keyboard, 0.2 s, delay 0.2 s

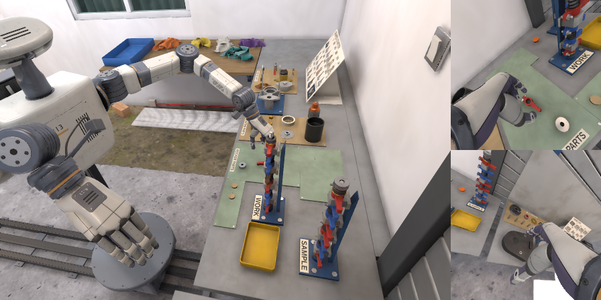R -221 429 258, 0 100 0, 88 0 -48, 96, tips 15 -12 123, 21 106 124, 4 106 125, -13 107 122, -28 104 102. L 84 738 808, -13 98 -14, -87 -5 48, 32, tips 15 -14 124, 15 -79 125, 6 -43 74, -10 -40 66, -21 -39 59. Camera 833, -6 67 74, 100 9 0

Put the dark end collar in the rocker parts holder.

L> d11 k2 e7
